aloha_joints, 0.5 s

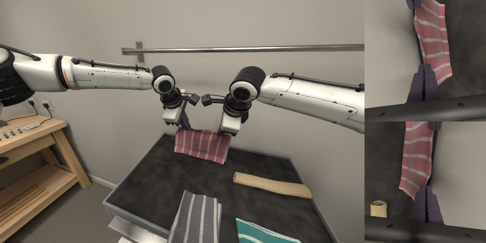R joints 105 17 -88 85 76 -80 -18, 604 -20 1125, 53 10 -85, 85 -7 52, 2. L joints 124 32 -118 92 99 -56 -39, 614 123 1125, 51 -18 -84, -85 7 -52, 2. Torso joints 402. Base. Head 15 28. Camera 158 24 1399, 85 23 -47, 26 -97 0
[2.172, 0.554, -2.052, 1.598, 1.727, -0.971, -0.676, 0.02, 1.827, 0.303, -1.544, 1.483, 1.326, -1.394, -0.317, 0.02, 0.402, 0.000, 0.000, 0.000, 0.263, 0.488]

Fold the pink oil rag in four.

[2.213, 0.612, -2.114, 1.833, 1.522, -0.896, -0.432, 0.02, 1.827, 0.354, -1.606, 1.706, 1.221, -1.389, -0.128, 0.02, 0.401, 0.000, 0.000, 0.000, 0.262, 0.488]
